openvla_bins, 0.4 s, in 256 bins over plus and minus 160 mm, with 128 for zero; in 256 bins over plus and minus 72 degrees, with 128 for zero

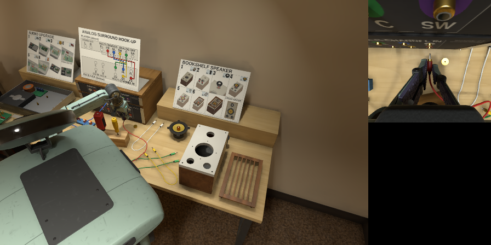R -369 -37 1550, 9 54 84, 94 23 -24, 11. Base. Camera 1921, 1 -73 -68

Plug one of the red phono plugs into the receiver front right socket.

128 133 134 128 128 128 0 128 128 128
